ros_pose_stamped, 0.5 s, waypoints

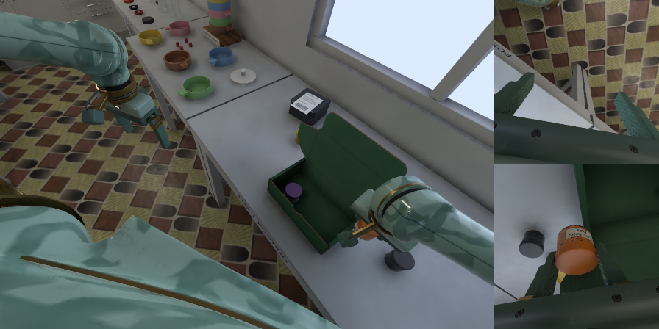R 385 -155 132, 30 -16 -94, 46 89 -1, 49. L 328 419 219, 0 0 -100, 0 100 0, 110. Base. Camera 118 32 602, 52 25 -82, 44 -90 0
right_pose: {position: {x: 0.3851, y: -0.1553, z: 0.1318}, orientation: {x: 0.231, y: 0.957, z: -0.045, w: 0.168}}
right_gripper: {position: 0.0487}
left_pose: {position: {x: 0.3278, y: 0.4186, z: 0.2186}, orientation: {x: 0.000, y: -1.000, z: -0.001, w: 0.000}}
left_gripper: {position: 0.1100}
base: {forward: 0.0000, left: 0.0000, turn_left: 0.000}

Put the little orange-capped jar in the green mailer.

right_pose: {position: {x: 0.5033, y: 0.0012, z: 0.1247}, orientation: {x: 0.256, y: 0.951, z: -0.045, w: 0.167}}
right_gripper: {position: 0.0397}
left_pose: {position: {x: 0.3279, y: 0.4187, z: 0.2185}, orientation: {x: 0.000, y: -1.000, z: 0.000, w: 0.000}}
